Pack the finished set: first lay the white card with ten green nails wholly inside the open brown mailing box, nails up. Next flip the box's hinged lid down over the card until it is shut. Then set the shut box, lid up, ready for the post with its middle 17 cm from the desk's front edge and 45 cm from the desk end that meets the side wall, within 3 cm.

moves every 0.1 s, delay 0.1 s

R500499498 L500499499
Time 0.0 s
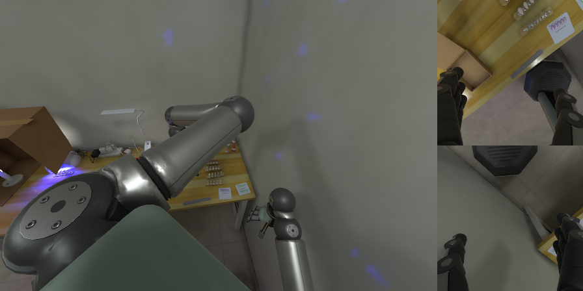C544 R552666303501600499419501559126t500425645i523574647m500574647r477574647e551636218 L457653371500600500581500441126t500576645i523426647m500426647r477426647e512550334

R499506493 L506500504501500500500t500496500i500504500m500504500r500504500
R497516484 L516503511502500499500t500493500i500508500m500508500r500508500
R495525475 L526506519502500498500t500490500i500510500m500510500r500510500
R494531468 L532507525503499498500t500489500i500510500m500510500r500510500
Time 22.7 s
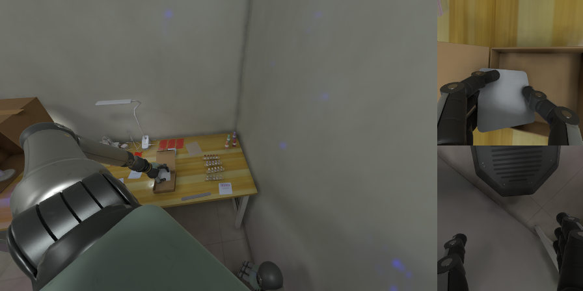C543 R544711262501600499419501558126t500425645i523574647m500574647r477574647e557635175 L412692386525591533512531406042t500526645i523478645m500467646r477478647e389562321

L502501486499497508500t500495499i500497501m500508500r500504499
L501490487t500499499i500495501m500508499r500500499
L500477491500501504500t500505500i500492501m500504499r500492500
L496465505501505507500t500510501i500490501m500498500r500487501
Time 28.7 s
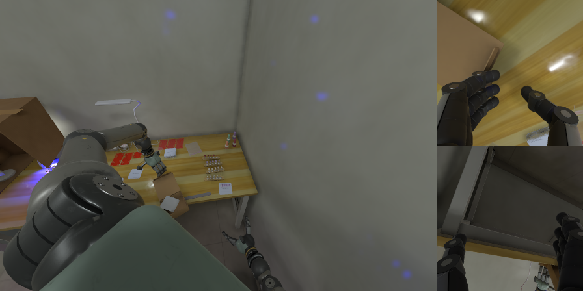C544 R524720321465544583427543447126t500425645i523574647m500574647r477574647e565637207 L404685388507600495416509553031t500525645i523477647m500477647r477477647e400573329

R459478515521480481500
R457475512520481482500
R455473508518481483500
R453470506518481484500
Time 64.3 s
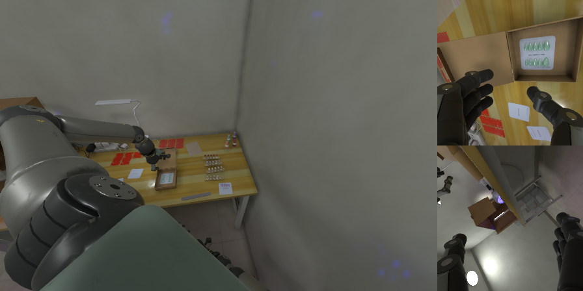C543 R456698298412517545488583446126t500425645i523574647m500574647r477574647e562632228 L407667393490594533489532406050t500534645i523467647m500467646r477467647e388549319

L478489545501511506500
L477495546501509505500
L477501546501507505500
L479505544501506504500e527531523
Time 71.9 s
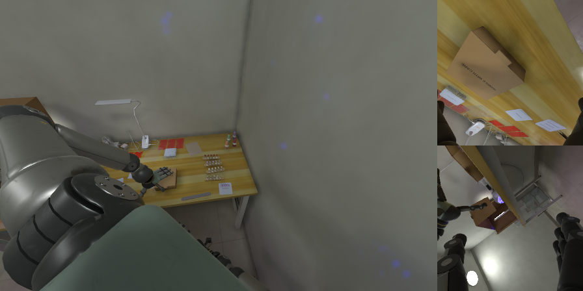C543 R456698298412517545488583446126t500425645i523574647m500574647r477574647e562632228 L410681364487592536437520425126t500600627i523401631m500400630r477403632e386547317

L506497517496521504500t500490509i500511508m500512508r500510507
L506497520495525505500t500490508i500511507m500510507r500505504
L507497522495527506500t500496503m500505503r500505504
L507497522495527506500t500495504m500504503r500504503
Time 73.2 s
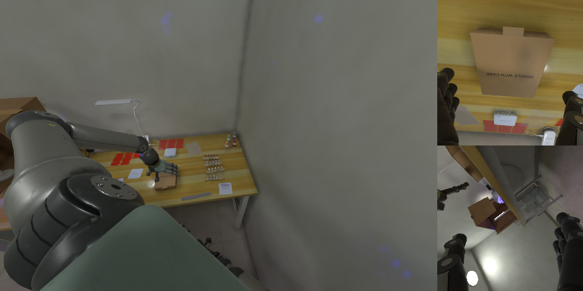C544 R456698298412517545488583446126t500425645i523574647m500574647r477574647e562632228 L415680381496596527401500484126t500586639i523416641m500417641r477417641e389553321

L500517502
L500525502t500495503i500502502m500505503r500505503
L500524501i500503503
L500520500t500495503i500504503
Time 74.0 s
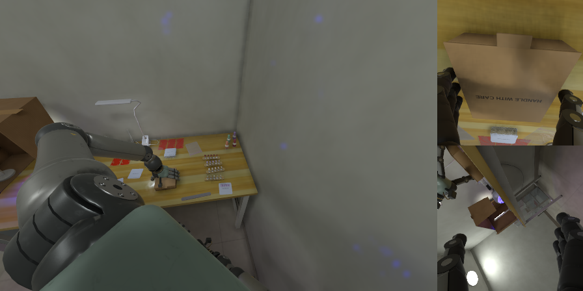C544 R456698298412517545488583446126t500425645i523574647m500574647r477574647e562632228 L414695383496596527401500483126t500580643i523420643m500421644r477422644e394565324

hold
Lt500499501i500502501m500504502r500503502
Lt500495503i500505503m500507503r500507503
Lt500491503i500508503m500509503r500511503
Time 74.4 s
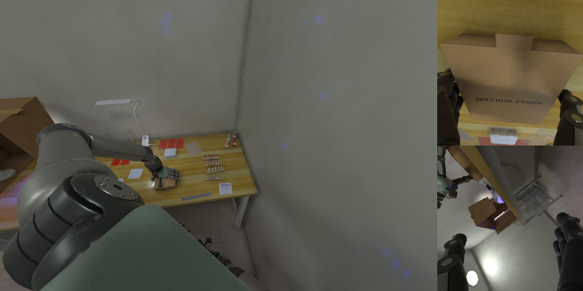C544 R456698298412517545488583446126t500425645i523574647m500574647r477574647e562632228 L415695382496596527401500484126t500579643i523422644m500425645r477424645e393565324

Lt500489502i500511502m500508501r500510501
Lt500491501i500510501m500506500r500506500
Lt500501500i500500501m500499500r500499500
Lt500503500m500501501r500502501
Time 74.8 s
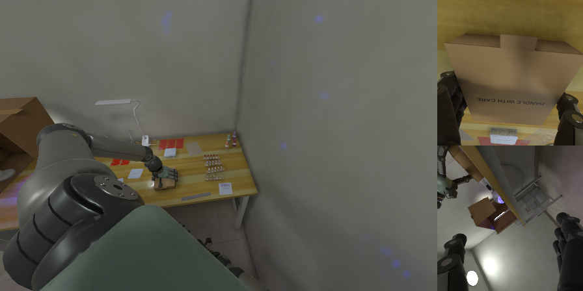C544 R456698298412517545488583446126t500425645i523574647m500574647r477574647e562632228 L415695382496596527401500484124t500572644i523431646m500431646r477431646e394565324

Lt500500502i500499501m500502502r500503502
Li500503501
Lt500492504i500507501m500506501r500505501
Li500505500
Lm500505500
Lt500493503i500502500
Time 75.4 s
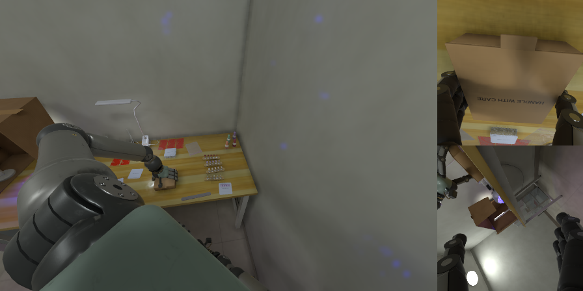C544 R456698298412517545488583446126t500425645i523574647m500574647r477574647e562633228 L414695383495596527401500484125t500575645i523431647m500432647r477432647e393565324

L501494499
L501483499
L506476500
L515476501
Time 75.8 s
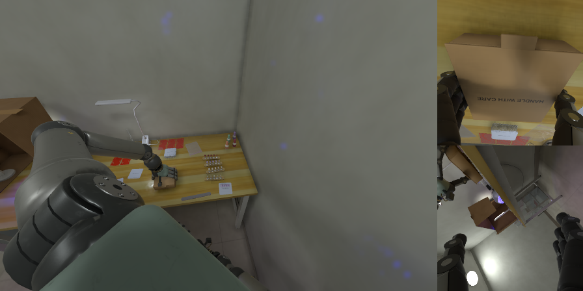C544 R456698298412517545488583446126t500425645i523574647m500574647r477574647e562632227 L415690382496596527401500484125t500575645i523431646m500432646r477432647e393563323

L527483502
L537491504
L543497505
L543500505
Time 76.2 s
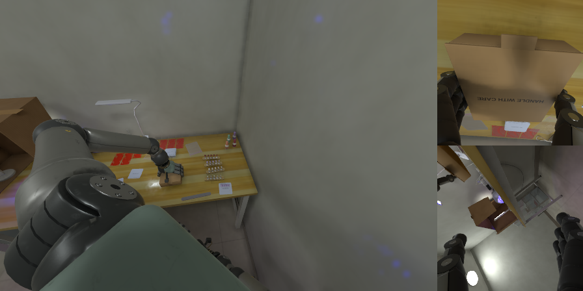C544 R456698298412517545488583446126t500425645i523574647m500574647r477574647e562633228 L430685385496596527401500484125t500575645i523431646m500432646r477432647e395564326

L533504503
L523510502
L512515500
L505517499
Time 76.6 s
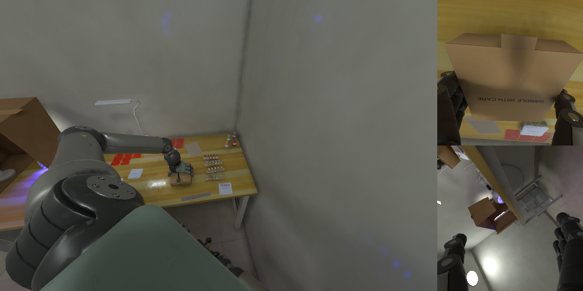C544 R456698298412517545488583446126t500425645i523574647m500574647r477574647e562632228 L441689386496596527401500483125t500575645i523431646m500432646r477432647e400572329

L500514499
L500510498
L501505498
L500501499t500494502m500506501
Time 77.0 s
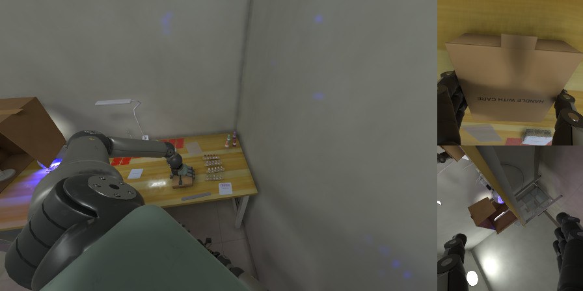C544 R456698298412517545488583446126t500425645i523574647m500574647r477574647e562632227 L441694386496596527401500484125t500575645i523431646m500432646r477432647e402575329

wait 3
Lt500497501i500501500m500503501r500502500
L500498499t500501500i500500501m500500501r500499500
Li500499500m500499500
L500497499t500501500i500499500m500499500
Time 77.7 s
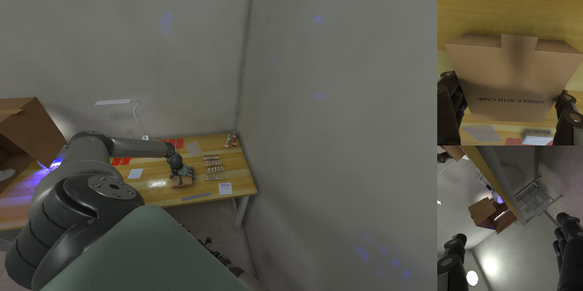C544 R456698298412517545488583446126t500425645i523574647m500574647r477574647e562632228 L441694386495596527401500483126t500576645i523430647m500432646r477431646e402575329

Li500499500m500499500r500499500
L500495499t500501499i500498500m500499500
L500485499t500505497i500495499m500495500r500495500
L500474499t500508495i500491497m500489497r500489497
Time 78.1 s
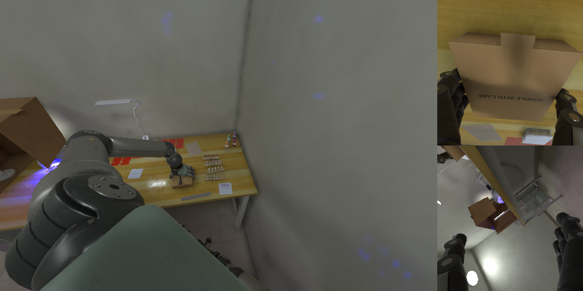C544 R456698298412517545488583446126t500425645i523574647m500574647r477574647e562632227 L441693386496596527401500483126t500577644i523428646m500430646r477430646e402575329

L500467496t500511493i500488494m500487494r500487494
L501464492t500508495m500490495
L502462485t500504497
L503463479t500501500i500498499
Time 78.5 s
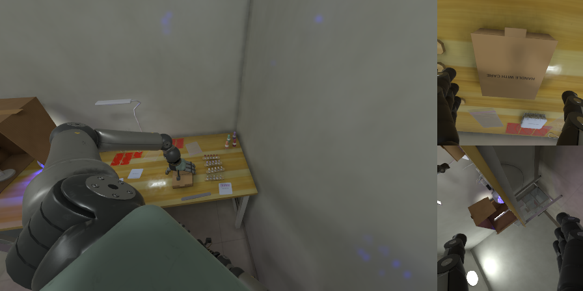C544 R456698298412517545488583446126t500425645i523574647m500574647r477574647e562632227 L441679384496596527401500483126t500586639i523417641m500418642r477418641e397567328

L503470479t500499501
L502478483t500499501
L501489490
L501496497
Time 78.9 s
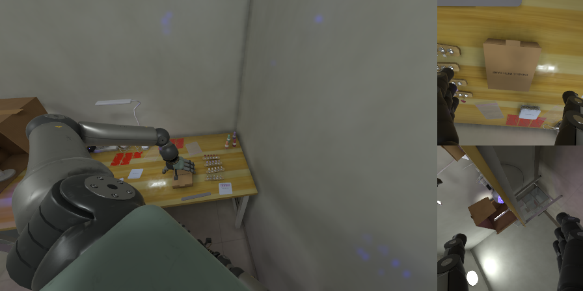C543 R456698298412517545488583446126t500425645i523574647m500574647r477574647e562633228 L443667377496596527401500484126t500586639i523416641m500416641r477416640e393558325

hold
hold
hold
hold
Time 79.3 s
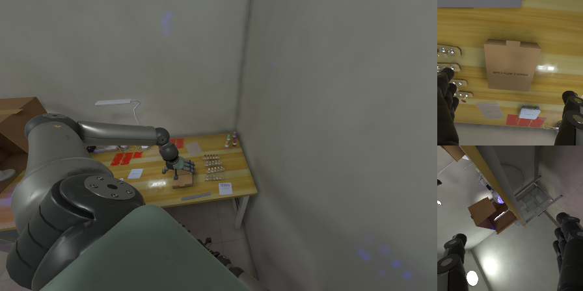C544 R456698298412517545488583446126t500425645i523574647m500574647r477574647e562632228 L443667377496596527401500483126t500586639i523416641m500416641r477416640e392557324

hold
hold
hold
hold
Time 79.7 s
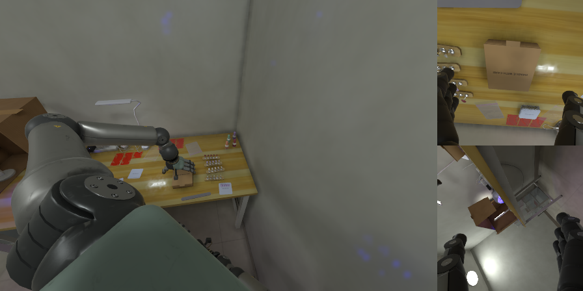C544 R456698298412517545488583446126t500425645i523574647m500574647r477574647e562632228 L443667377496596527401500483126t500586639i523416641m500416641r477416640e392557324

hold
hold
hold
hold
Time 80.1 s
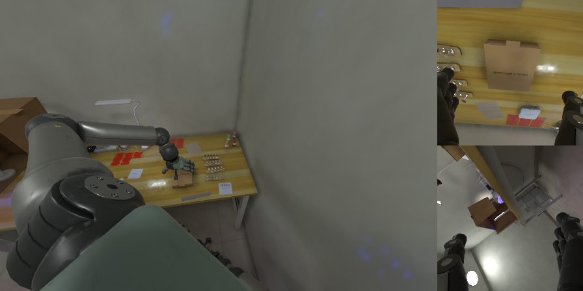C544 R456698298412517545488583446126t500425645i523574647m500574647r477574647e562632228 L443667377496596527401500483126t500586639i523416641m500416641r477416640e392557324

done
